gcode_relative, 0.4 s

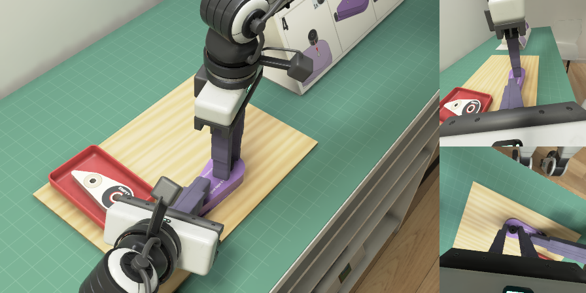R 461 -203 38, 0 0 -100, 12 99 0, 31. L 483 -142 41, -6 -89 -45, -100 7 -1, 0. Base. Camera 346 326 652, 16 -66 -73, -97 -26 3

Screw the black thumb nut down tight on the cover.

T1 G91 G1 X0.6 Y0.3 Z-0.9 A0.4 B-0.1 C47.9 S30.9
T2 G91 G1 X0.0 Y0.0 Z0.0 A0.0 B0.0 C0.0 S0.1
